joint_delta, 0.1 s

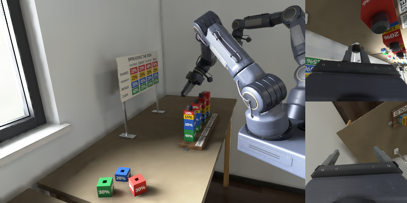R joints 10 30 10 62 -24 79 -7, 578 -330 324, 17 2 -99, -11 99 0, 110. L joints -14 46 17 91 -69 84 132, 518 157 199, 21 61 -76, -95 32 0, 25. Torso joints 536. Base. Camera -318 910 493, 80 -52 -29, -56 -83 -6

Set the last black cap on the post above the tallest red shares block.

R500500500498500503500500 L446537521441522556506489 T499 B500500500
